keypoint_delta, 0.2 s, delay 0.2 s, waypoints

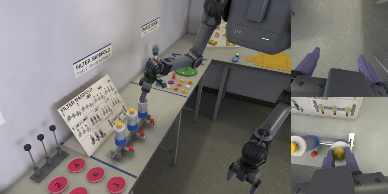R -17 696 1032, -29 96 5, 18 0 98, 28. L 411 842 564, 0 100 0, -65 0 76, 94. Base. Camera 904, 0 56 83, 100 0 0

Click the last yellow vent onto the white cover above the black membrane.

R500504500498500485502500515 L500501500 B500500500
